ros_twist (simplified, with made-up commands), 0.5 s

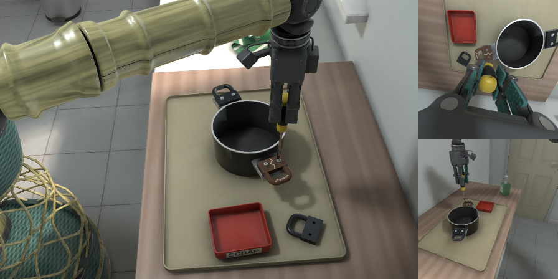R 862 -49 239, 0 -1 -100, -2 100 -1, 27. Camera 845 -688 836, -13 67 -73, 99 14 -5

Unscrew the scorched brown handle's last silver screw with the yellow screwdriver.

twist: {linear: {x: -0.004, y: -0.002, z: 0.000}, angular: {x: 0.01, y: -0.02, z: -2.06}}
gripper: {position: 0.017}
